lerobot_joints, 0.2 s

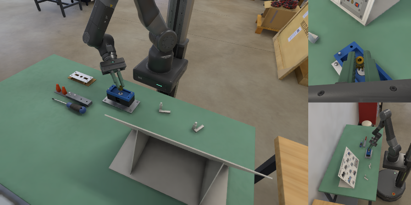R joints 37 37 113 68 62 35, 387 -51 115, 45 69 -57, 84 -55 0, 12. Torso joints 506. Base. Camera 852 330 612, -64 -28 -71, -46 88 7
{"j1.pos": 37.1, "j2.pos": 36.8, "j3.pos": 113.0, "j4.pos": 67.6, "j5.pos": 62.0, "j6.pos": 34.8, "grip.pos": 11, "t1.pos": 505.8, "forward.pos": 0.0, "left.pos": 0.0, "turn_left.pos": 0.0}

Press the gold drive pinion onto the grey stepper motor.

{"j1.pos": 37.4, "j2.pos": 37.3, "j3.pos": 112.8, "j4.pos": 67.4, "j5.pos": 62.0, "j6.pos": 34.5, "grip.pos": 0, "t1.pos": 505.8, "forward.pos": 0.0, "left.pos": 0.0, "turn_left.pos": 0.0}
